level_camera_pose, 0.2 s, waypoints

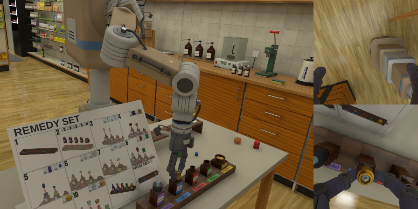R 92 456 675, 0 100 0, 50 0 87, 21, tips 0 -19 145, 0 18 145. L -107 129 1667, 0 100 0, 47 0 -88, 126, tips 0 75 146, 0 -74 147. Base. Camera 547, 2 33 94, 100 -6 0
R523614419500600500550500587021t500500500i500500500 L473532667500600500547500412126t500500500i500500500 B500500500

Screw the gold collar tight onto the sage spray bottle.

R523615419500600500586500551006t500514495i500479492
